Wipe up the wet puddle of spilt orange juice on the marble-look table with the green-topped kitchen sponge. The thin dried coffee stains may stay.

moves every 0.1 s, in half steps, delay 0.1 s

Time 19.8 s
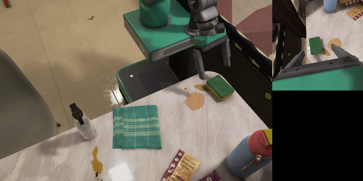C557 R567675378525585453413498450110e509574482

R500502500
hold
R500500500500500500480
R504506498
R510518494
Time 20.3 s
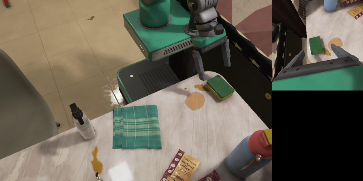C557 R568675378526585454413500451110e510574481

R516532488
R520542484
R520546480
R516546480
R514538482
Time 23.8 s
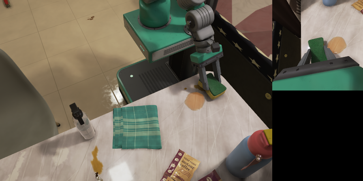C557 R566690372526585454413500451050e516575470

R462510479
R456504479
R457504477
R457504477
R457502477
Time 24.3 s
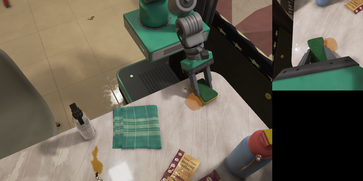C557 R557692367526585454413500450050e517576467

R457502477
R457502477
R457504477
R457502477
R457502477
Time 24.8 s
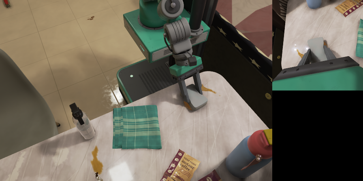C557 R547692361526585454413500450050e517576464

R463502473
R481502468
R505502468
R526502485
R538502505
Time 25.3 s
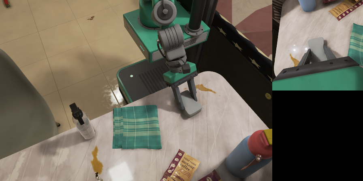C557 R541692354526585454413500450050e516577458

R544502519
R545502525
R543502525
R545502525
R543504525
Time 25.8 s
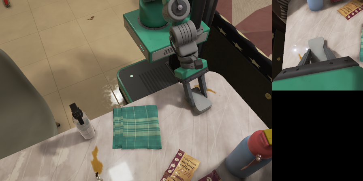C557 R552692358526585453413499451050e518576460

R543502527
R543500527
R543498525
R541490523
R536480519
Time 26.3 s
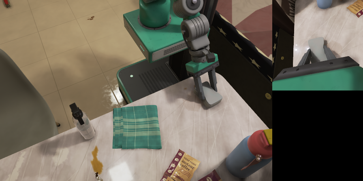C557 R563692364526585454413499451050e518576463

R532468517
R526464515
R522468513
R516478508
R508488504
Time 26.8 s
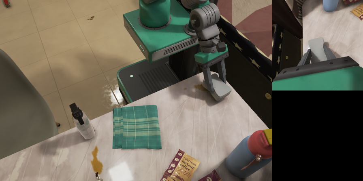C557 R570684368526585454413500451050e517574468

hold
hold
hold
R506500502
R512502506
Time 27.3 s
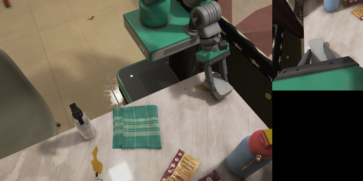C557 R570683369526585454413500451050e517574469

R516510508
R516520510
R512526508
R508528506
R504524502
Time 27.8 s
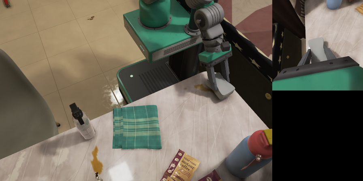C557 R574688371526585454413500451050e518574467

R502520500500500500540
R500514500500500500540
R500510500500500500540
R500504502500500498540
R500500500500500498540
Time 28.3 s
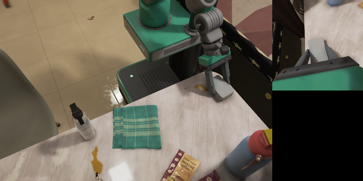C557 R574692371526585454413500451067e519575464

R500498500500500500539
hold
hold
hold
hold
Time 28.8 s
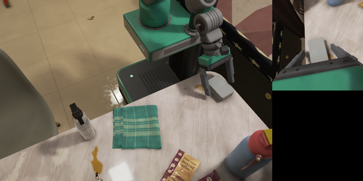C557 R574692371526585454413500451110e519575464

hold
R496486508
R490466518
R483438530
R481420536
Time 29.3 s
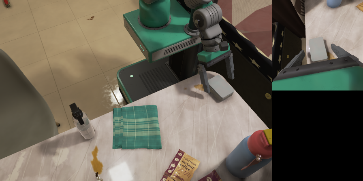C557 R573687373526585454413500451110e517574468

R479406538
R479406536
R483422528
R490444520
R496472510
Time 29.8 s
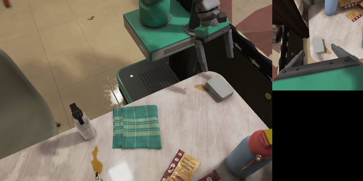C557 R568665382526584453413500451110e506574486

R498490502
hold
hold
hold
hold
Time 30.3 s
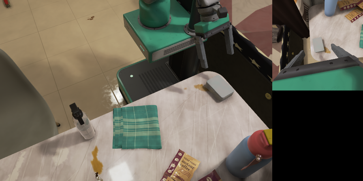C557 R568663382526585454413500451110e504574488

hold
hold
hold
hold
hold
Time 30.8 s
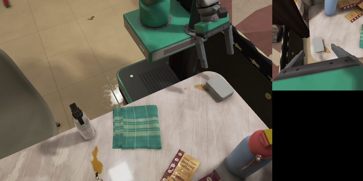C557 R568663382526585454413500451110e504574488

hold
hold
hold
hold
hold
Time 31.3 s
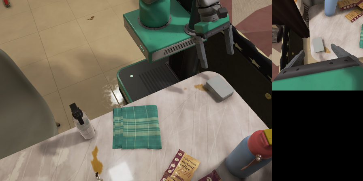C557 R568663382526585454413500451110e504574488

done
